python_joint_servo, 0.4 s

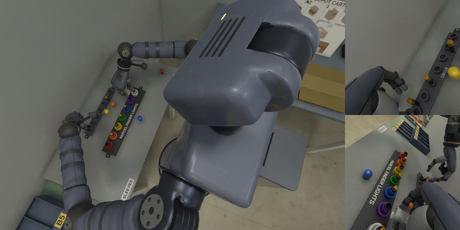R joints 34 32 -41 88 75 -75 -58, 501 -132 951, 1 0 -100, 3 100 0, 11, tips 15 28 124, 15 64 125, 6 44 68, -10 40 60, -21 39 55. L joints 48 31 -65 83 40 -51 26, 608 117 937, 0 0 -100, -90 43 0, 35, tips 15 -21 124, 24 -72 125, 7 -72 126, -10 -40 66, -21 -39 60. Torso joints 855. Base. Camera 96 153 1777, 14 -31 -94, -90 -44 0
right.servo_j([0.597, 0.566, -0.721, 1.535, 1.317, -1.309, -1.018])
right.gripper.move(0.011)
right.move_thumb(0.015, 0.028, 0.124)
right.move_index(0.015, 0.064, 0.125)
right.move_middle(0.006, 0.044, 0.068)
right.move_ring(-0.010, 0.040, 0.060)
right.move_little(-0.021, 0.039, 0.055)
left.servo_j([0.829, 0.549, -1.132, 1.454, 0.695, -0.898, 0.448])
left.gripper.move(0.035)
left.move_thumb(0.015, -0.021, 0.124)
left.move_index(0.024, -0.072, 0.125)
left.move_middle(0.007, -0.072, 0.126)
left.move_ring(-0.010, -0.040, 0.066)
left.move_little(-0.021, -0.039, 0.060)
torso.move(0.855)
base.move(0.000, 0.000, 0.000)

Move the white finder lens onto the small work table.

right.servo_j([0.432, 0.685, -0.648, 1.764, 1.188, -1.175, -0.681])
right.gripper.move(0.000)
right.move_thumb(0.016, 0.039, 0.121)
right.move_index(0.017, 0.054, 0.123)
right.move_middle(0.006, 0.044, 0.064)
right.move_ring(-0.010, 0.041, 0.058)
right.move_little(-0.021, 0.040, 0.052)
left.servo_j([0.829, 0.549, -1.132, 1.456, 0.693, -0.899, 0.449])
left.move_ring(-0.010, -0.040, 0.065)
